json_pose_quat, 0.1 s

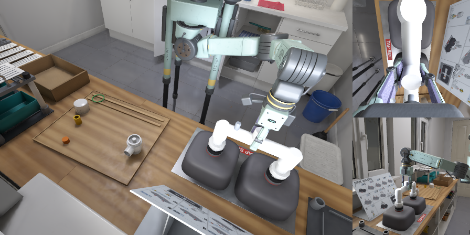R 670 326 218, 0 0 -100, 98 -18 0, 36. Base. Camera 1087 167 659, -68 -15 -72, -29 95 7
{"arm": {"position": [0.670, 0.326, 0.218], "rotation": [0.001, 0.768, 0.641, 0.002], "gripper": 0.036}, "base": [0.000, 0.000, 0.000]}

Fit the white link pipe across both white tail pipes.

{"arm": {"position": [0.670, 0.326, 0.206], "rotation": [0.000, 0.767, 0.641, 0.001], "gripper": 0.025}}
